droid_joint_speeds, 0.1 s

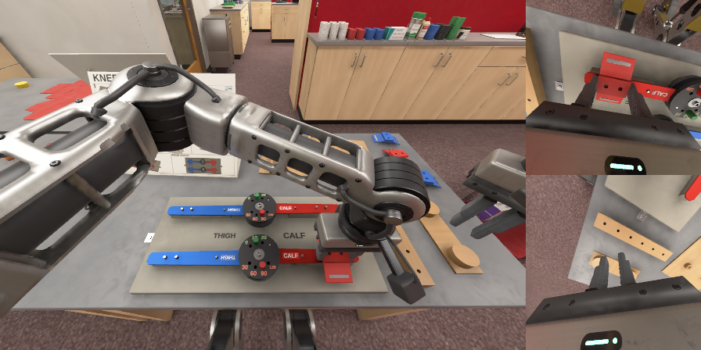R joints 90 97 -76 137 -80 99 -89, 260 -350 153, 0 0 -100, 77 64 0, 19. L joints 94 -15 -100 97 -88 79 -68, 245 -147 60, 0 -1 -100, 0 100 -1, 51. Torso joints 335. Base. Head 0 47. Camera 120 0 427, 68 0 -73, 0 -100 0

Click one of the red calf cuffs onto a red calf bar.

[-0.01, 0.00, -0.01, -0.01, -0.01, 0.00, -0.01, 0.83, -0.04, -0.01, -0.05, -0.03, -0.03, -0.03, -0.01, 0.63, 0.000, 0.000, 0.000, 0.00, 0.00, 0.00]
